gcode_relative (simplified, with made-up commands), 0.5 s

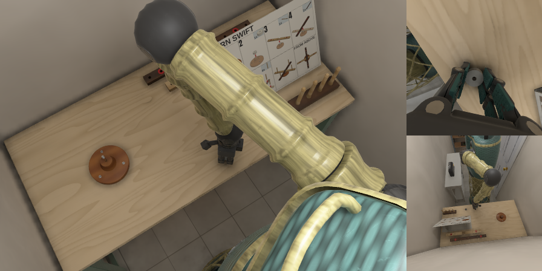R 478 -216 838, 0 0 -100, 68 -73 0, 31. Base. Camera 164 101 2116, 31 -22 -93, -62 -78 -2

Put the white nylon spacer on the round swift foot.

G91 G1 X25.1 Y38.1 Z43.3 A0.0 B-0.1 C1.5 S21.3
